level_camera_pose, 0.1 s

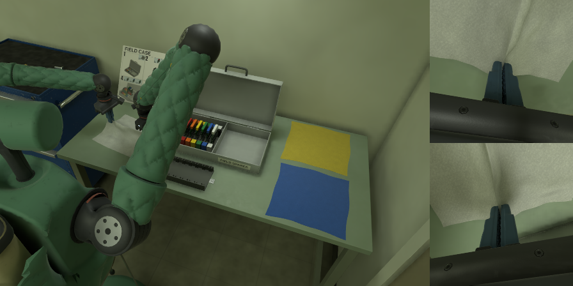R -278 931 1038, 0 100 1, 49 0 87, 2. L -488 932 1155, 0 100 0, -49 0 -87, 2. Base. Camera 1835, 2 68 73, 100 -3 0
R431733510500600501549500587002 L378733539500600500451500413002 B500500500

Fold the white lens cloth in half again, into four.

R431726510500600500548500588006 L378726539500600499451500413000
